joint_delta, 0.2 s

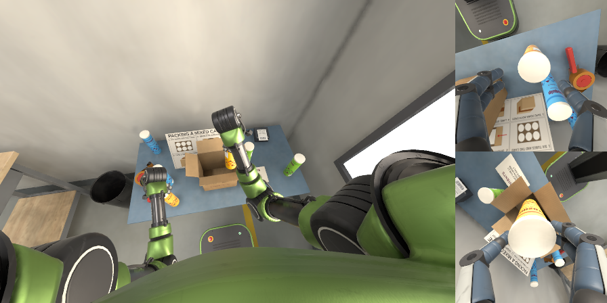R joints -24 15 124 -33 -110 -146, 493 -99 522, -1 1 -100, -86 51 1, 58, tips 0 -38 145, 12 37 146, -12 38 146. L joints 4 -12 113 -36 -83 -116, 412 310 295, 0 0 -100, 35 94 0, 88, tips 0 53 145, 12 -52 146, -12 -52 146. Torso joints 838. Base. Camera 100 -11 1113, 51 -9 -86, -17 -99 0

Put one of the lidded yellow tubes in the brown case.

R503495479515520514485t500513498i500489498m500488498 L511498476501528506501t500500500i500500500m500500500 B500500500
